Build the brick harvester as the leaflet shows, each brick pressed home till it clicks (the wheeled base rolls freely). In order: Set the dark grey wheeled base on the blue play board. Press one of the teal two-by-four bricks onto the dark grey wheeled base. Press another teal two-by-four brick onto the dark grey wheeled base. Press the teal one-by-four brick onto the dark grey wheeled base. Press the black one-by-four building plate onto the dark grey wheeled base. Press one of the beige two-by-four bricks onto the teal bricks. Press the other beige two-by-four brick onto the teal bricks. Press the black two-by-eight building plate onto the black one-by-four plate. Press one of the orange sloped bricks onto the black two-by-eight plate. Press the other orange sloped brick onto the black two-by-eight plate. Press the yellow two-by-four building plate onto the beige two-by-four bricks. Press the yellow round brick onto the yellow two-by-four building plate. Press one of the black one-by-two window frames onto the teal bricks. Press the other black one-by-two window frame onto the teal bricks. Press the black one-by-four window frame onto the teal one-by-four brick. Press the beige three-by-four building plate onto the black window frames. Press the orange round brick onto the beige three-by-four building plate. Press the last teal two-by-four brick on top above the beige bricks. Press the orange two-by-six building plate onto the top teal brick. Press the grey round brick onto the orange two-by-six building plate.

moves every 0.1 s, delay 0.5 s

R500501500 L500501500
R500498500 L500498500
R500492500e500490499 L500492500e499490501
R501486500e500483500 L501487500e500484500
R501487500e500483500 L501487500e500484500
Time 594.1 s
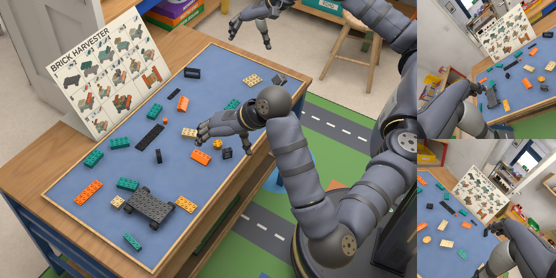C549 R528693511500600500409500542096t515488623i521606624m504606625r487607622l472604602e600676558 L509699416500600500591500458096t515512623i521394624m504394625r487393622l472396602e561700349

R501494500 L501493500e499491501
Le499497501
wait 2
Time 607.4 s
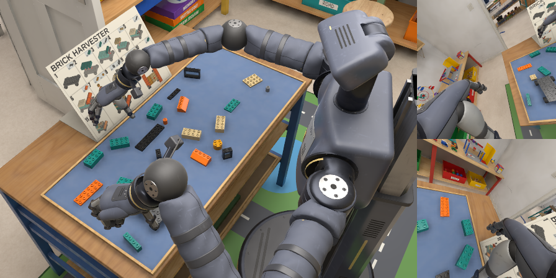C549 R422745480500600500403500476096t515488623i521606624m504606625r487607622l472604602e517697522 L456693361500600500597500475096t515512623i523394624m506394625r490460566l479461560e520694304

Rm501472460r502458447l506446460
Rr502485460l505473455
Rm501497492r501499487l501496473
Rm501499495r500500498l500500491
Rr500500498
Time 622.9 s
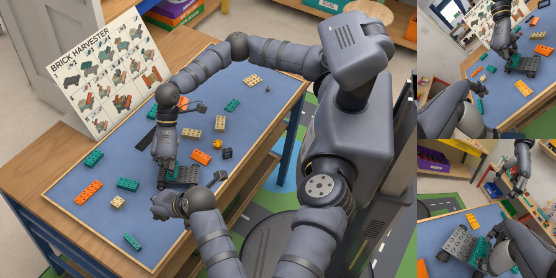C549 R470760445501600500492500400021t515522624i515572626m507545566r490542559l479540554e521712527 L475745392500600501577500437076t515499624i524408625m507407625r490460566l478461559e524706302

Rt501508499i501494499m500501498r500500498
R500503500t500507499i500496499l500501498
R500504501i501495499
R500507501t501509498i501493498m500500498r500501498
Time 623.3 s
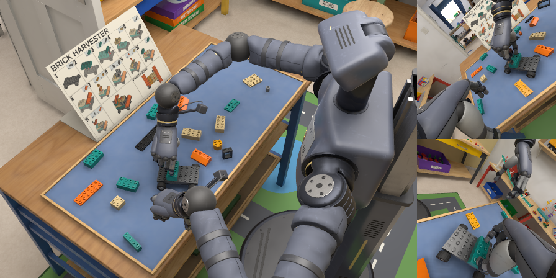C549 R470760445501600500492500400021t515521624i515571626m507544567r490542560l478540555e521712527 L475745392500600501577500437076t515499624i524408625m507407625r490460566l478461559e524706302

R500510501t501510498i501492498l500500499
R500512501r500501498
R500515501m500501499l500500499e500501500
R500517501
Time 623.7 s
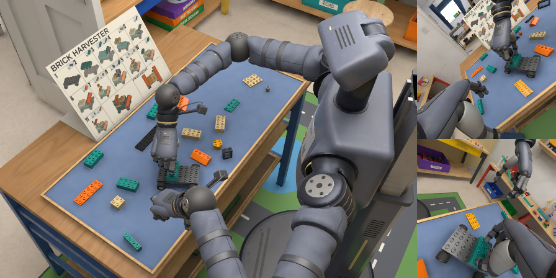C549 R470761444501600500492500400022t515521624i515571625m507544566r490542559l479541553e521712527 L475745392500600501577500437076t515499624i524408625m507407625r490460566l478461559e524706302

R501519501
R501522501
R500523502
R500523502
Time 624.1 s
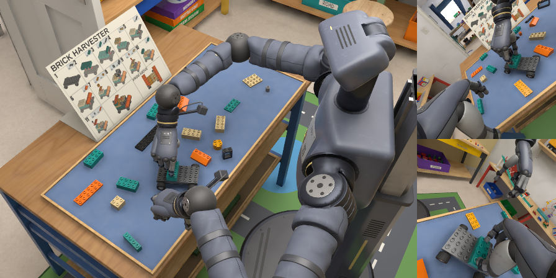C549 R470761444500600500492500400022t515521624i515571625m507544564r490543557l478541552e521713527 L476745392500600501577500437076t515499624i524408625m507407625r490460566l478461559e524706302

R501522502
R501518502
R501513502
R501508502
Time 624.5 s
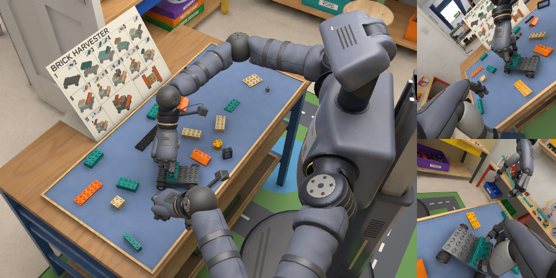C549 R470762444500600500492500400023t515520624i515570624m507545563r490543556l478541551e521713527 L476745392500600501577500437076t515499624i524408625m507407625r490460566l478461559e524706302

R501504502
R500503501
hold
hold
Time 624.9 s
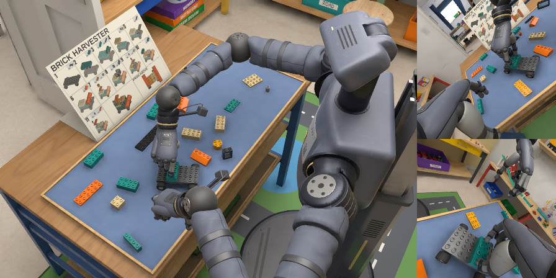C549 R470762444500600500492500400023t515520624i515570624m507545563r490543556l478541551e521713527 L476745392500600501577500437076t515499624i524408625m507407625r490460566l478461559e524706302

R500503501
R500502501t501507499i501495499m500499502r500499502l501500501
Rt500501500i500501500m500498507r500498506l501498503
R500501500t500496500i500505500m500500508r500498505l501498507
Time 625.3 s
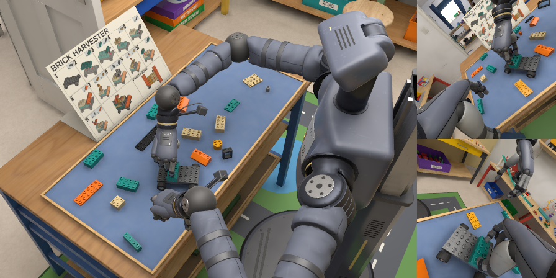C549 R470762445501600501492501400022t515521624i515571625m507545563r490543556l478541551e521713527 L475745392500600501577500437076t515499624i524408625m507407625r490460566l478461559e524706302

Rt500495501i500505501m500500506r500499507
R500500500t500494501i500506501m499500505
R500499500t500496500i500502500r500499503l500500502
R500496500r500500502
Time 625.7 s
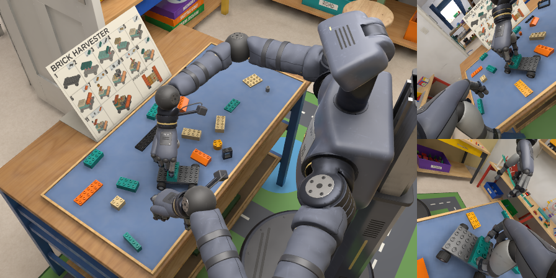C549 R470762445501600500492501400022t515521624i515572625m507545564r490543556l478541551e521713527 L475745392500600501577500437076t515499624i524408625m507407625r490460566l478461559e524706302

R500489500t500501500i500499500m500500501
R500483503
R496485516500502500500
R491492531500504500500e509492515
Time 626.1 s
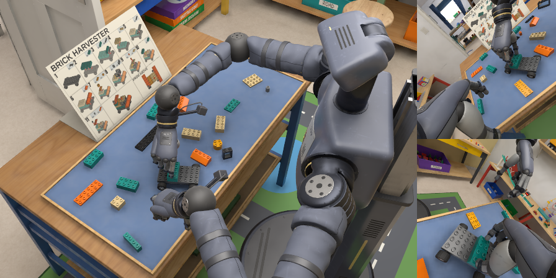C549 R470762445501600500492501400028t515517625i515577626m506544572r490540564l479539558e521713527 L475745392500600501577500437076t515499624i524408625m507407625r490460566l478461559e524706302

R485497546500506500500e514495520
R483500556500507500500e517498522
R482501559500508500500e516498520
R481501559500508500500e515497517
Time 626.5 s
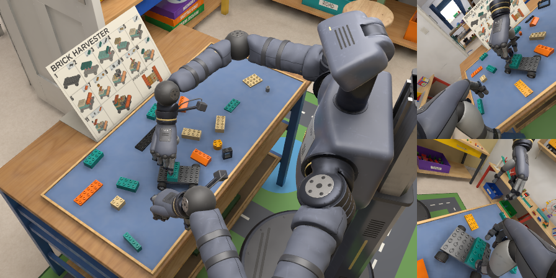C549 R470757445501600500492500400029t515516625i515577625m506544574r490540566l478539559e521710528 L475745392500600501577500437076t515499624i524408625m507407625r490460566l478461559e524706302

R481501559500508500500e512499513
R482501559500508500500e509498510
R482502560501507501500e506497507
R482501559501507501500e502497503
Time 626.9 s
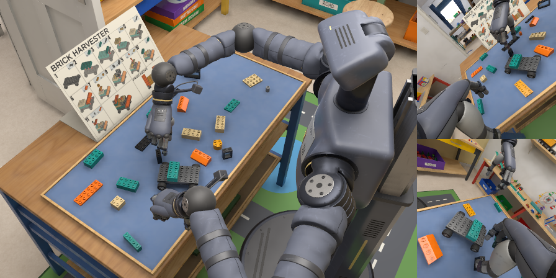C549 R464754464501600500484500401028t515517625i515577626m506544574r490540566l478539559e527709536 L475745392500600501577500437076t515499624i524408625m507407625r490460566l478461559e524706302

R483503554500507500500e499497499
R485507546500507500500
R491513528
R497517510
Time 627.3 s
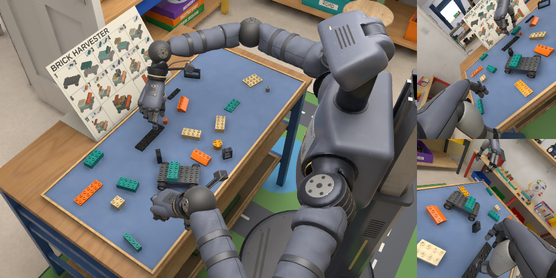C549 R456754490501600500471500404028t515517625i515577626m506544574r490540566l478539559e533709542 L475745392500600501577500437076t515499624i524408625m507407625r490460566l478461559e524706302

R500513501
R500505500
hold
hold
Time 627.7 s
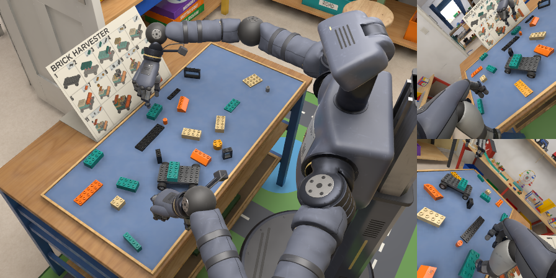C549 R448755514500600499461500408028t515517625i515577626m506544574r490540566l478539559e532708542 L475745392500600501577500437076t515499624i524408625m507407625r490460566l478461559e524706302

Li500499500m500501500
Lt500503500i498496500m499514497
Lt500508500i495491500m498533484
Lt500511499i493489499m499544461
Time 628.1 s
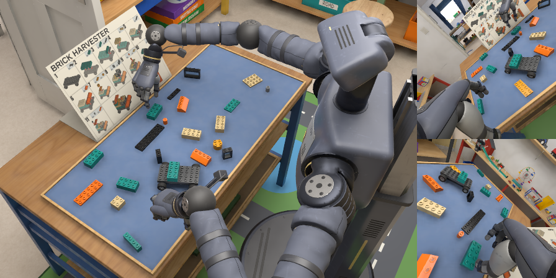C549 R448760517500600500461500408028t515517625i515577626m506544574r490540566l478539559e532710541 L475745392500600501577500437076t515499624i524408625m507407625r490460566l478461559e524706302

Lt500510498i494491498m501533456
Lt500506499m501515471
hold
Lm500501494
hold
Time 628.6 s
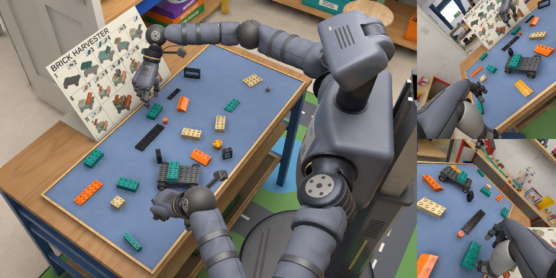C549 R448760517500600500461500408028t515517625i515577626m506544574r490540566l478539559e532710541 L475745392500600501577500437073t515504624i520400625m505432616r490460566l478461559e524706302

hold
hold
hold
L492503509500498500500t500491501i499505501e486503509
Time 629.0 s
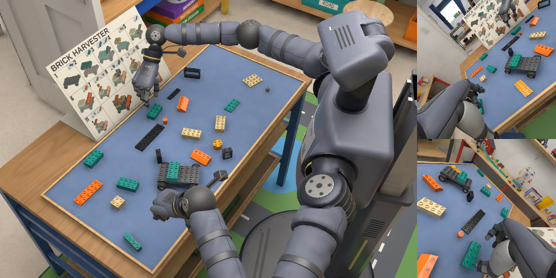C549 R448760517500600500461500408028t515517625i515577626m506544574r490540566l478539559e532710541 L475745392500600501577500437071t515512623i516396624m506456579r490460566l478461559e524706302

L483505520499495500500t500484501i499512501e470511519
L473507532499492500500t500485501i500511500e457518531
L464509541500490500500t500488500i500507499e451521543
L460510547500489501500t500487500i500508499e451520552
L458511549500489501500t500488500i500512500e456516556
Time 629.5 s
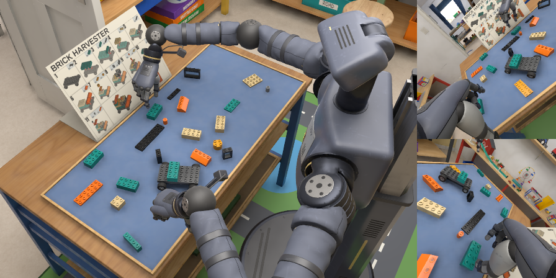C549 R448760517500600500461500408028t515517625i515577626m506544574r490540566l478539559e532710541 L475745392500600501577500437070t515512623i516397624m506457574r490460566l478461559e524706302

L458511549500488501500t500495500i500512500
L458510548500488501500t500497500i500505500
L460512546499489501500t500498500i500503500
L465513540500490501500
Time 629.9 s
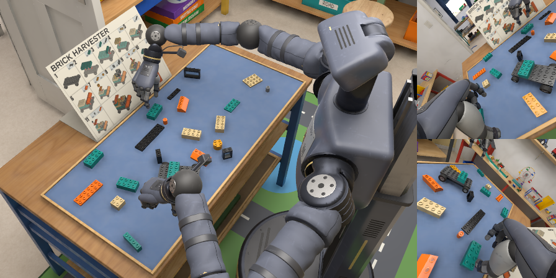C549 R447760517500600500461500408028t515517625i515577626m506544574r490540566l478539559e532710541 L464748405501600500584499446047t515496624i515410625m506457574r490460566l478461559e507713315

L478517525500494501500i500504500
L491519510500497501500t501492499i501510499m500500498r500500498l501500499
L498513501t500499500i500500499m500499500r500500501l501500501
L500505499i500497500r500500501
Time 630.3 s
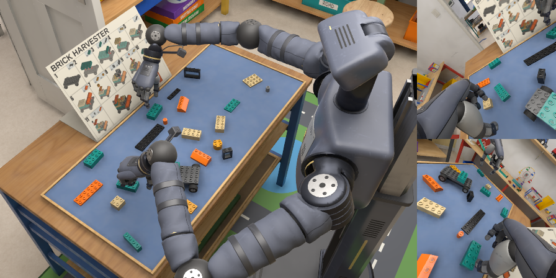C549 R448760517500600500461500408028t515517625i515577626m506544574r490540566l478539559e532710541 L445752426501600500592499461031t515486624i515422625m506457574r490460566l478461559e490719340

Lm500500501r500500501
hold
Lt500501500
hold
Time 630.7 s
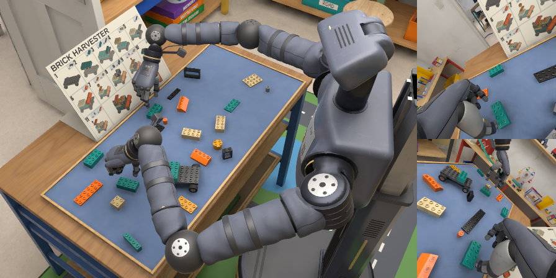C549 R447760517500600500461500408028t515517625i515577626m506544574r490540566l478539559e532710541 L435759438501600499596499471026t515482624i515426625m506457574r490460565l478461559e486723356

L500502500
L500502500
hold
hold
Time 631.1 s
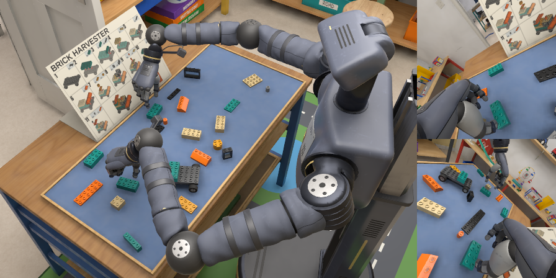C549 R448760517500600500461500408028t515517625i515577626m506544574r490540566l478539559e532710541 L435760438500600499596500471028t515483624i515423625m506457574r490460566l479461560e486723355

L500508499
L499515498e501502497
L499518498501500500500
L499517499
L500516500
L500512500
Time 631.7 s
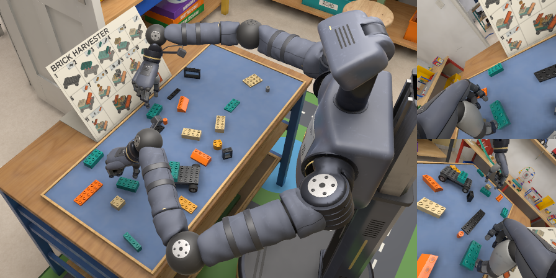C549 R448760517500600500461500408028t515517625i515577626m506544574r490540566l478539559e532710541 L435760438500600499596500471028t515483624i515423625m506457574r490460566l479461560e486723355

L501507500
L500503500
L500502500
hold
